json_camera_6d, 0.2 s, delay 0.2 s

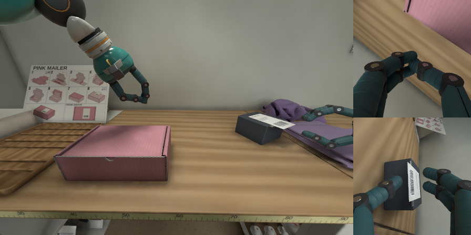R 383 25 339, -88 1 47, -10 -98 -17, 29, tips 0 -23 145, 12 23 146, -12 23 146. L -107 -59 365, 39 59 71, -82 57 -3, 0, tips 0 4 143, 12 -1 145, -12 -1 145. Base. Head 0 22. Camera 242, 0 -93 -37
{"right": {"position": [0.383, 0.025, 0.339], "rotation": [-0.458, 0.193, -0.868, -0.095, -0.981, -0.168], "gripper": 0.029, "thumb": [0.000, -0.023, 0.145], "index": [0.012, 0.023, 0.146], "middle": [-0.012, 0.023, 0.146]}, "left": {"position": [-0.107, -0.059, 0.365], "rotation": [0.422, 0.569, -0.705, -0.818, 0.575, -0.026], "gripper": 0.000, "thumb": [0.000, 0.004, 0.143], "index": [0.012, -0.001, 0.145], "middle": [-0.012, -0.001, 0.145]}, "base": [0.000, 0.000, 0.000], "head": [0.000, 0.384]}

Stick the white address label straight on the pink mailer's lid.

{"right": {"position": [0.361, 0.027, 0.372], "rotation": [-0.452, 0.209, -0.867, -0.088, -0.978, -0.190], "gripper": 0.034, "thumb": [0.000, -0.026, 0.146], "index": [0.012, 0.025, 0.147], "middle": [-0.012, 0.025, 0.147]}, "left": {"position": [-0.107, -0.060, 0.365], "rotation": [0.422, 0.570, -0.705, -0.818, 0.575, -0.025], "gripper": 0.000, "thumb": [0.000, -0.002, 0.140], "index": [0.012, 0.004, 0.143], "middle": [-0.012, 0.003, 0.143]}, "base": [0.000, 0.000, 0.000], "head": [0.000, 0.384]}
